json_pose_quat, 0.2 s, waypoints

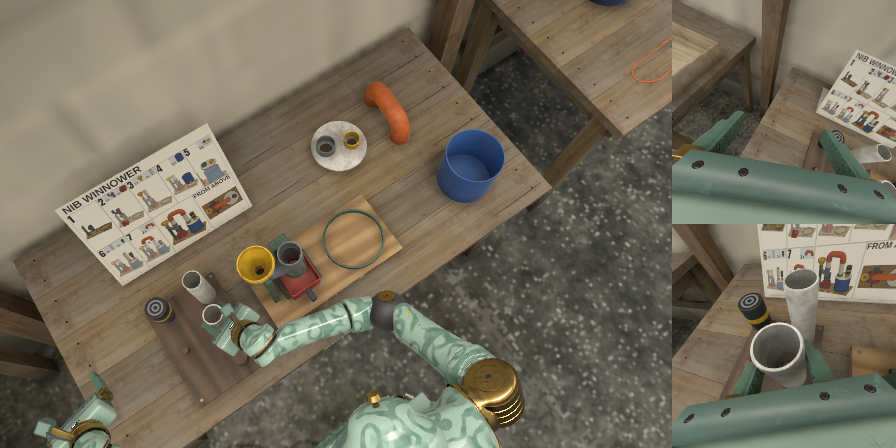R 590 135 135, 73 32 -60, 40 -92 0, 49. L 555 440 325, 75 17 -64, 24 -97 2, 106. Base. Camera 222 32 1495, 27 -19 -94, -57 -82 0
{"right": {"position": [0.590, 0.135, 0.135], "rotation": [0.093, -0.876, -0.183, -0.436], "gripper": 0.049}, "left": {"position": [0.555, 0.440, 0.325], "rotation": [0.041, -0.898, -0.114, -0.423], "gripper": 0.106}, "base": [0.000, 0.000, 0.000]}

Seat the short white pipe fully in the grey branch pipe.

{"right": {"position": [0.568, 0.139, 0.174], "rotation": [0.110, -0.869, -0.216, -0.432], "gripper": 0.034}, "base": [0.000, 0.001, -0.001]}
